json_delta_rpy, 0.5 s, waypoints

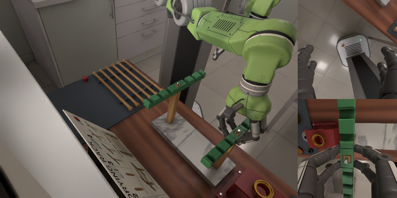R 645 -3 216, 12 10 -99, -76 -63 -15, 20, tips 18 -17 146, 18 18 146, -18 18 146, -18 -18 146. L 301 96 213, 6 -13 -99, -30 -95 10, 126, tips 18 74 147, 18 -74 147, -18 -74 147, -18 74 147. Base. Camera 947 -265 652, -69 4 -72, 0 100 5

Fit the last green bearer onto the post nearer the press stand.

{"right": {"position": {"x": 0.3, "y": -0.1, "z": -1.5}, "rotation": {"roll": 0.0, "pitch": -0.1, "yaw": 0.0}, "grip": 0.20, "thumb": {"thumb_x": 0.0, "thumb_y": -3.6, "thumb_z": 0.5}, "index": {"index_x": 0.0, "index_y": 2.9, "index_z": 0.6}, "middle": {"middle_x": 0.0, "middle_y": 2.8, "middle_z": 0.6}, "ring": {"ring_x": 0.0, "ring_y": -2.7, "ring_z": 0.6}}, "left": {"position": {"x": -0.2, "y": -0.1, "z": 0.1}, "rotation": {"roll": 0.0, "pitch": -0.1, "yaw": 0.0}}, "base": {"forward": -0.1, "left": -0.1, "turn_left": 0.0}}
